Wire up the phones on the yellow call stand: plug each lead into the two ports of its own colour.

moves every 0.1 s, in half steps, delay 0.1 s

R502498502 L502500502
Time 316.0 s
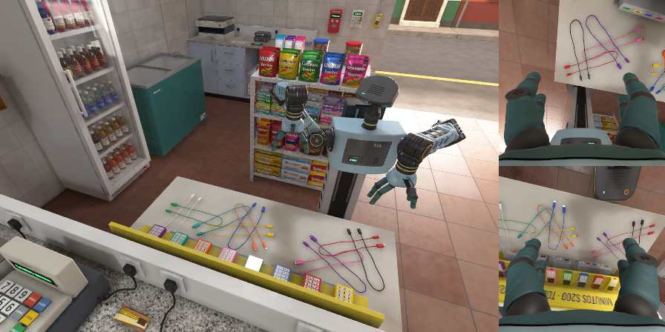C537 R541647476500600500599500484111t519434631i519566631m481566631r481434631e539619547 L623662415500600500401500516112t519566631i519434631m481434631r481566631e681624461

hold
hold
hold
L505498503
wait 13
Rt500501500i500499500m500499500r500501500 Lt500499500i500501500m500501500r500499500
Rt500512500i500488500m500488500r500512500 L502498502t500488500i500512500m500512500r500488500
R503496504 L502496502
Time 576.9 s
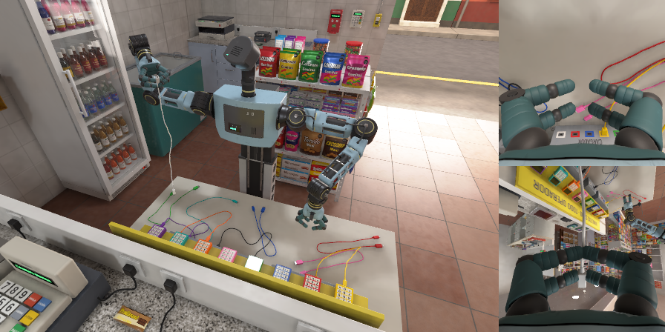C537 R411597508542557430586500551000t519496607i519506608m481511607r481490607e379633581 L566729441500600500591500459016t519516609i519484609m481484609r481516609e616635485

hold
hold
hold
hold
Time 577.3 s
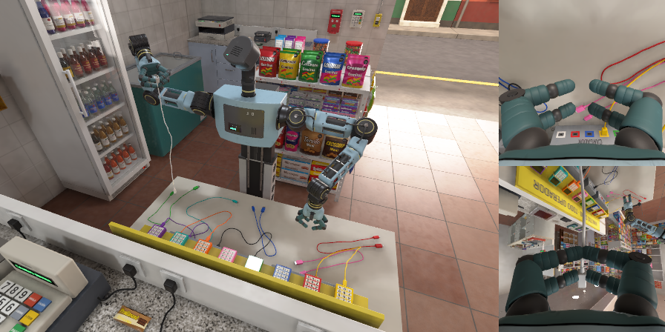C537 R411597508542557430586500551000t519496607i519506608m481511607r481490607e379633581 L566729442500600500591500459016t519516609i519484609m481484609r481516609e616635485

hold
hold
B500501500
B500503500
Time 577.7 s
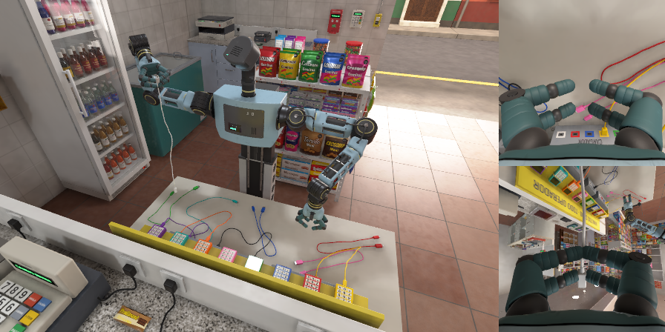C537 R411597508542557430586500551000t519496607i519506608m481511607r481490607e379633581 L566729442500600500591500459016t519516609i519484609m481484609r481516609e616635485

R503498504 B500504500
B500504500
B500505500
B500506500
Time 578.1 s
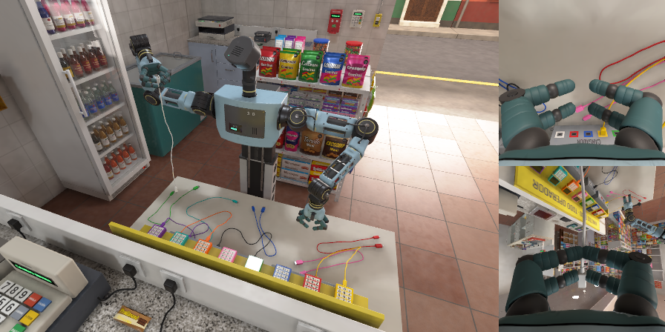C537 R412597508542557430586500551000t519496607i519506608m481511607r481490607e381633580 L568729441500600500591500459016t519516609i519484609m481484609r481516609e618635484

B500507500
B500507500
B500508500
B500508500
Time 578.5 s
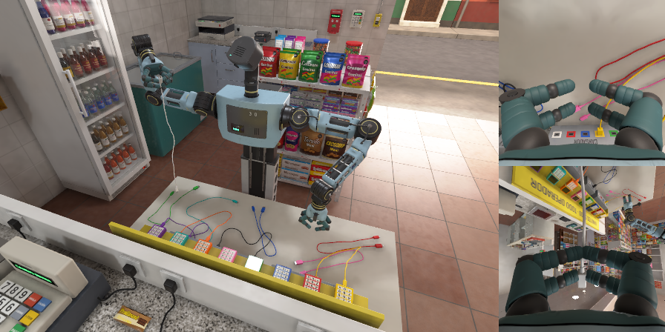C537 R415597507542557430586500551000t519496607i519506608m481511607r481490607e384633579 L570729440500600500591500459016t519516609i519484609m481484609r481516609e621635483

B500509500
B500510500
B500511499
B500511499
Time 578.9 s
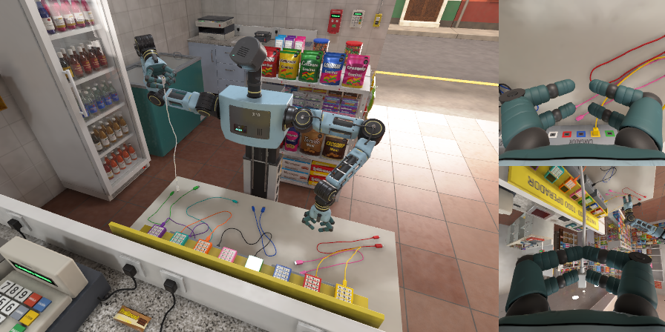C537 R418597506542557430586500551000t519496607i519506608m481511607r481490607e387633578 L573729439500600500591500459016t519516609i519484609m481484609r481516609e623635482

B500511500
B500511500
B500511500
B500511500
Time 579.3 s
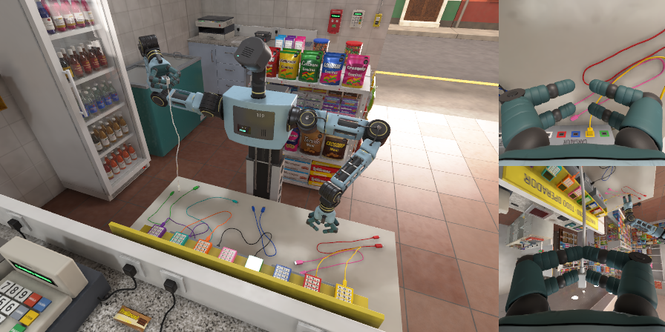C537 R423596504542557430586500551000t519496607i519506608m481511607r481490607e392633576 L578729437500600500591500459016t519516609i519484609m481484609r481516609e628635480

B500511500
B500511500
B500511500
B500511500
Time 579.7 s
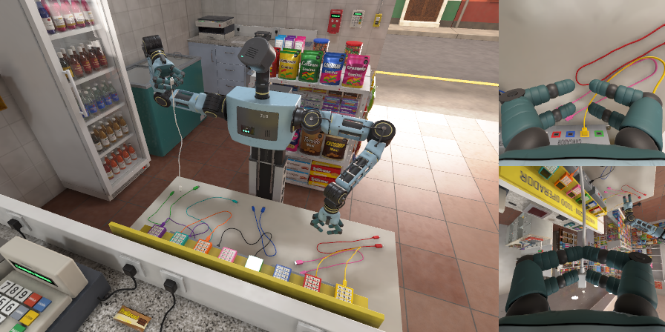C537 R427597502542557430586500551000t519496607i519506608m481511607r481490607e396633575 L582729435500600500591500459016t519516609i519484609m481484609r481516609e633635478

B500511500
B500510500
B500510500
B500509499
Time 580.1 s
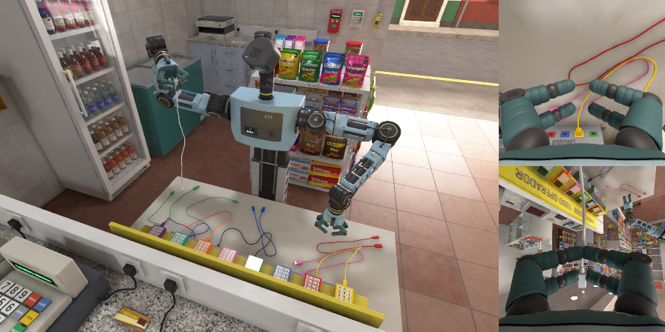C537 R431596501542557430586500551000t519496607i519506608m481511607r481490607e399633573 L586729434500600500591500459016t519516609i519484609m481484609r481516609e636635477

B500509499
B500508500
B500507500
B500506500
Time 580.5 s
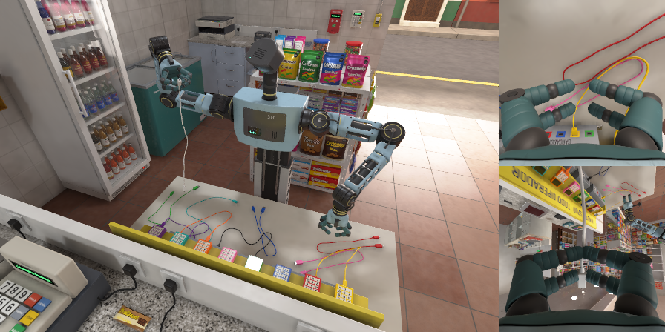C537 R434596499542557430586500551000t519496607i519506608m481511607r481490607e403633572 L590729432500600500591500459016t519516609i519484609m481484609r481516609e640635475

B500505500
B500505500
B500504500
B500503500
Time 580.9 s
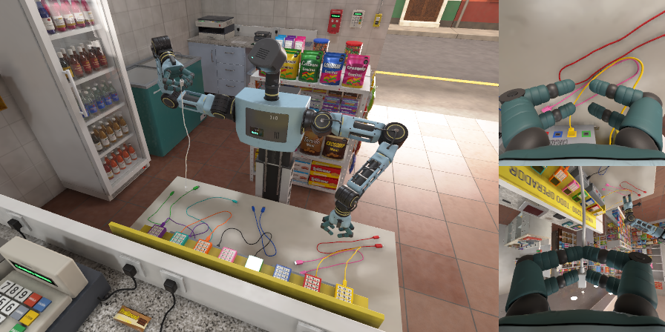C537 R436597499542557430586500551000t519496607i519506608m481511607r481490607e405633571 L592729431500600500591500459016t519516609i519484609m481484609r481516609e642635474

B500502500
hold
hold
B500501500
